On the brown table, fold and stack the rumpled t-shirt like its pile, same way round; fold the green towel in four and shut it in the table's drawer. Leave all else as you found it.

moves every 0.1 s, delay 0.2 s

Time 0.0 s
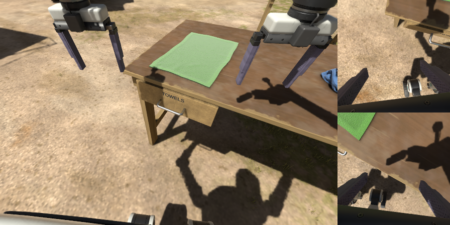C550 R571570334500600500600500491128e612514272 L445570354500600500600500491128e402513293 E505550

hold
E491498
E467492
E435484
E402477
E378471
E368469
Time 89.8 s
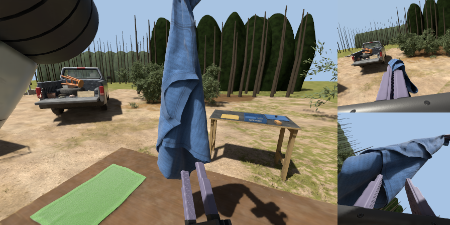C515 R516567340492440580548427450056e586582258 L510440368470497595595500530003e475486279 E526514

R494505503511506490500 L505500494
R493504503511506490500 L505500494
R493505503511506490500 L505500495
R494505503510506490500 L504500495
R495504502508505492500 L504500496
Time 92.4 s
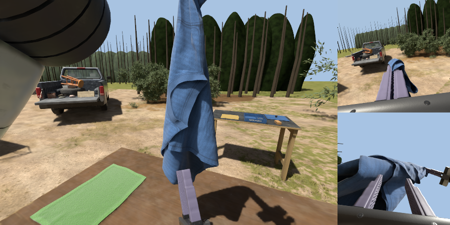C515 R511571343484421559517438423056e572585262 L514440363470497595595500530003e478487277 E526514

hold
hold
hold
hold
R498495504
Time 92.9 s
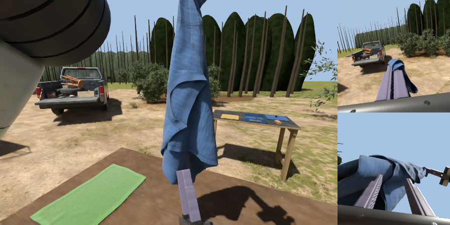C515 R511571343484421559517438423056e572585262 L514440363470497595595500530003e478487277 E526514

R496489509
R495482514
R494478517
R492476518
R493477517
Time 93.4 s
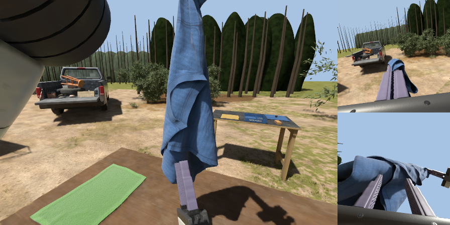C515 R508562350484421559517439423056e569582264 L514440363470497595595500530003e478487277 E526514

R494481514
R496487510e494490505
R498493505
hold
hold
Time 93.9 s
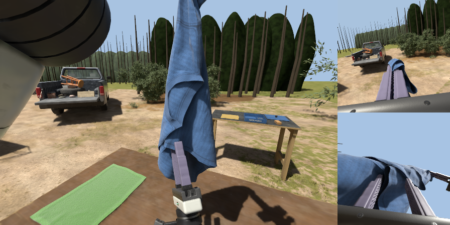C515 R506554355484421559517439423056e566577267 L514440363470497595595500530003e478487277 E526514

hold
hold
hold
hold
hold
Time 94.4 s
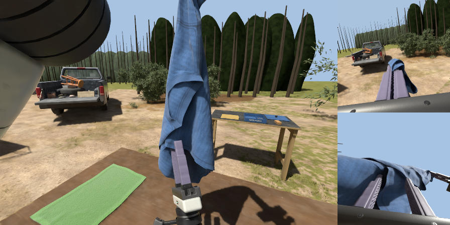C515 R506554355484421559517438423056e566577267 L514440363470497595595500530003e478487277 E526514

hold
hold
hold
hold
hold
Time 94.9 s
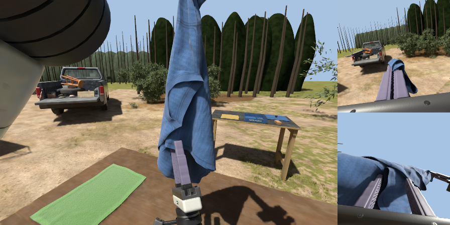C515 R506555355484421559517438423056e566577267 L514440363470497595595500530003e478487277 E526514

hold
hold
hold
hold
hold
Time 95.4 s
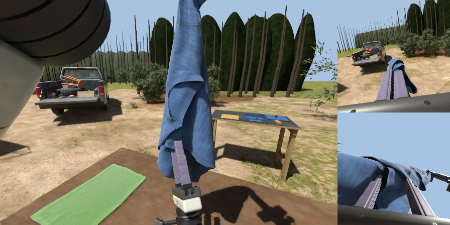C515 R506555355484421559517438423056e566577267 L514440363470497595595500530003e478487277 E526514

hold
hold
hold
hold
hold
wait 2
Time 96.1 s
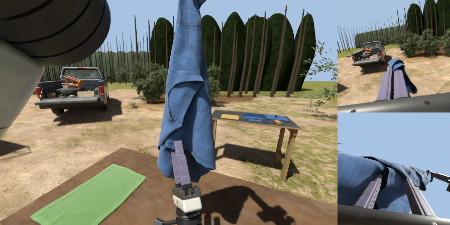C515 R506555355484421559517438423056e566577267 L514440363470497595595500530003e478487277 E526514

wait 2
R499497500
R497493500
R496492499
R496493499
R498495499
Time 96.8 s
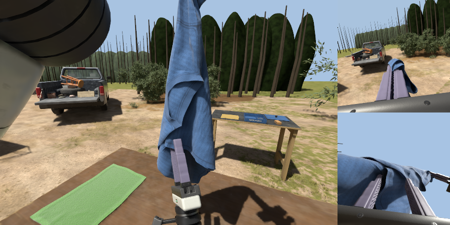C515 R505552355484421559517438423056e566576267 L514440363470497595595500530003e478487277 E526514

hold
R500500500
hold
hold
R500500500500500500460
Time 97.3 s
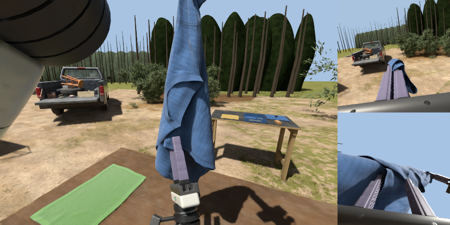C515 R504551355484421559517438423056e566575268 L514440363470497595595500530003e478487277 E526514

R500500500500500500460
R500500500500500500460
hold
hold
R500500499500500500460
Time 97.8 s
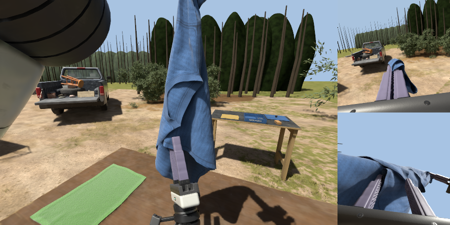C515 R504551355484421559517438423029e566575268 L514440363470497595595500530003e478487277 E526514

hold
hold
hold
hold
hold
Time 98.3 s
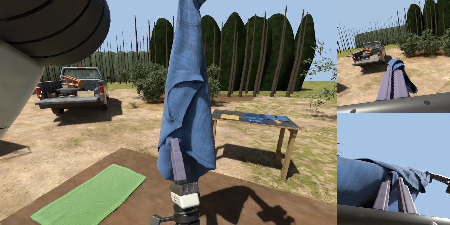C515 R504551355484421559517438423003e566575268 L514440363470497595595500530003e478487277 E526514

hold
hold
hold
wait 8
Re502513495
Re503524490
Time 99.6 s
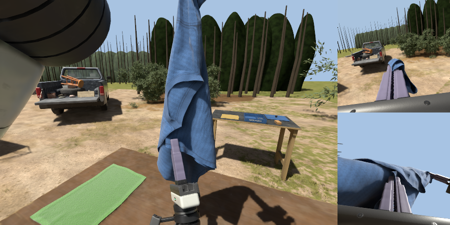C515 R504551355484421559517438423003e566575268 L514440363470497595595500530003e478487277 E526514

Re501526489
R500500500e498525488
Re496524488
Re494523488
Re492522488
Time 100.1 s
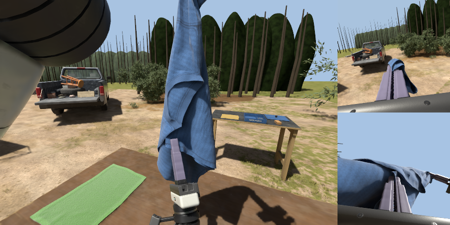C515 R504551355484421560517438423003e566589261 L514440363470497595595500530003e478487277 E526514

Re490521487
Re488520487
R501500499e489518487
R505499493498498502500e500517486 L499500501500502500500
R509498486495496504500 L499501501500505500500
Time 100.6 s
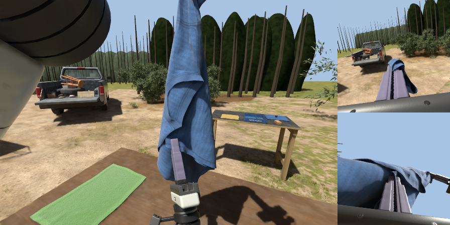C515 R505551355484422560517438423003e560600254 L514440363471497596596500529003e478487277 E526514

R515496479492494506500 L498502500500507500500e470488501
R519494473490493508500 L498504501499509500500
R522492471489492509500 L498504501499510500500
R522491471489492509500 L498504501499510500500
R523490474489492509500 L497504501499510499500
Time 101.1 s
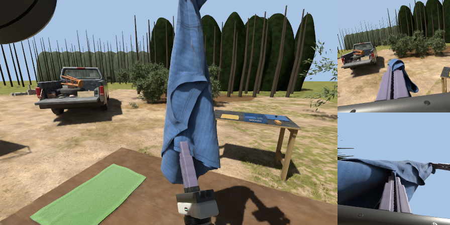C515 R513549343486431571533429437003e570612240 L513442364484497599599500516003e462481278 E526514

R524488477489492509500 L497504500498510500500
R523487481490492508500 L497504500498510500500
R522488484491493507500 L497503501499510500500e473504511
R522486486491493508500 L497503501499511500500
R524484487489493508500 L497504500498513501500e469509514
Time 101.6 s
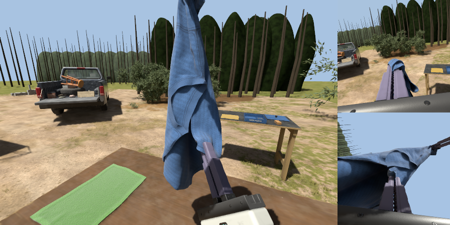C515 R528542331484445582553425461003e575619224 L511444364505500600600500495003e446481283 E526514

R525481487488492508500 L495503497498514501500e468512517
R525479486488491509500 L494503497498515500500e469514517
R526478486488492509500 L494503497498515500500
R526476486488492509500 L494503496499514501500
R526474486488491509500 L493503495499514501500
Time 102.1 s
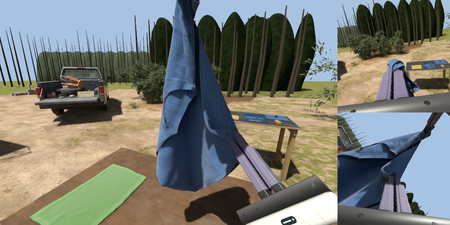C515 R541532324479460589567428483003e604601225 L509446363529504596596500471003e429488290 E526514

R525474486488491509500 L493504495498515501500
R525475486487492509500 L493504494498515501500
R526475487487492508500 L493503494498514500500
R527475486488492508500 L494503494498514500500
R527476486488491509500 L495503494498515501500
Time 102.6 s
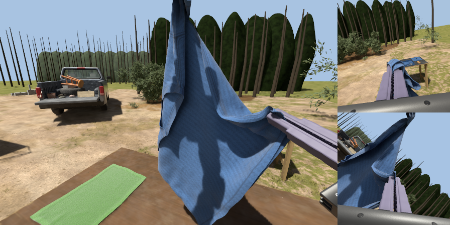C515 R555517316470477592579439511003e625573214 L505448360554507584584500446003e416496295 E526514

R527477487488492509500 L495503494498515502500
R526479488489493508500 L495503494498514503500
R526480488490493508500e502486482 L495503494498514503500e494508503
R528479489490493509500e500499497 L495504493498514503500
R529478489489492509500e500497504 L495504493498515503500
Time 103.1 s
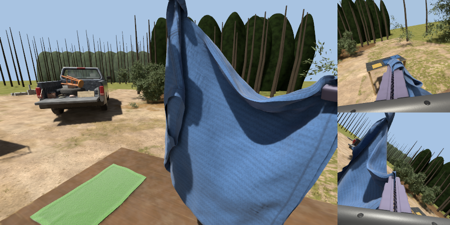C515 R571504309460491591584456533003e631554195 L502450357574513566566501425003e411502298 E526514

R529477489489491508500 L495504493498516503500
R529477489489491508500 L494504493499516503500
R530477490489492509500 L494504492499516504500
R531477491489493509500 L494504492498515504500
R532477492489493508500 L495504491498515504500
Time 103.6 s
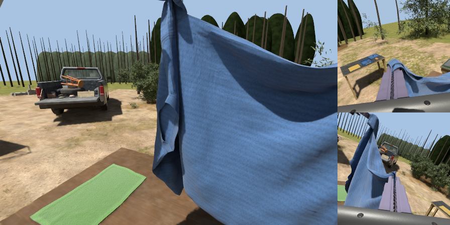C515 R589490302445502584582481554003e631551201 L498452352590520538538502408003e412505301 E526514

R531478492489493507500 L495504492498515503500
R525483494491494506500 L495502493498512502500
R518489496494497505500 L497502495499508502500
R510495498497499503500
hold
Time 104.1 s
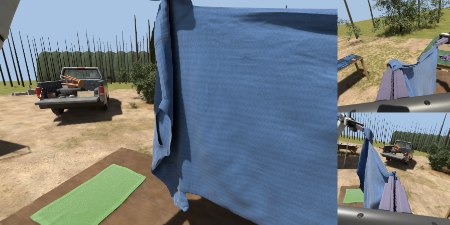C515 R602481299436508576576499565003e628540212 L496454348595526517518500402003e419503303 E526514

L499499500
hold
L499500500
E494499
E473494
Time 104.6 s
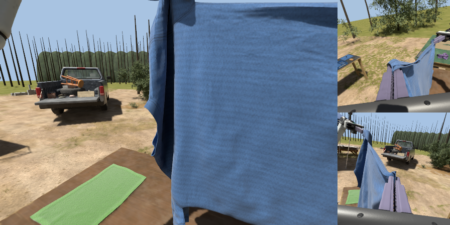C515 R602481299436508576576500565003e628540213 L496454348595526518518501402003e420502303 E526514

E444487
E419482
E411480
E427484
E456490
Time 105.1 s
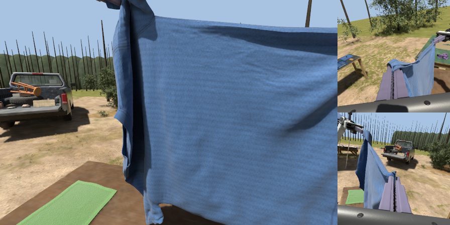C510 R572483329414508550550500586003e625542256 L455456340584526549550501413003e398504271 E506510

hold
hold
hold
hold
hold
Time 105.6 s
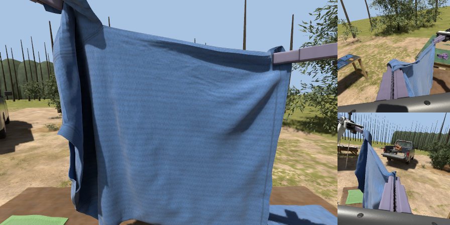C509 R561484336409508541541500591003e621542270 L443456334578526557559501419003e394505260 E500509

hold
hold
hold
hold
hold
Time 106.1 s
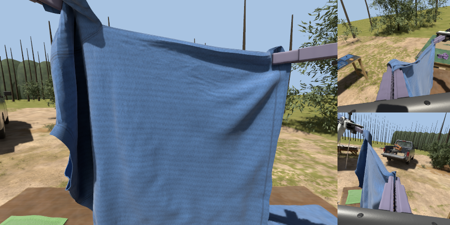C509 R560484336409508541541500591003e621542270 L443456334578526557559501419003e394505260 E500509

hold
hold
hold
hold
hold
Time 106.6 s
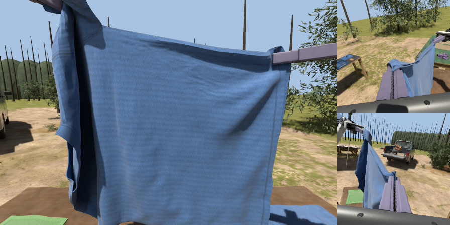C509 R560484336409508541541500591003e621542270 L443456334578526557559501419003e394505260 E500509

hold
hold
hold
hold
hold
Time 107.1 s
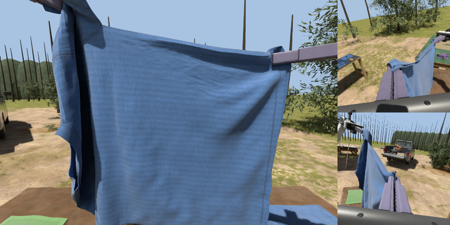C509 R560484336409508541541500591003e621542270 L443456334578526557559501419003e394505260 E500509

hold
hold
hold
hold
hold
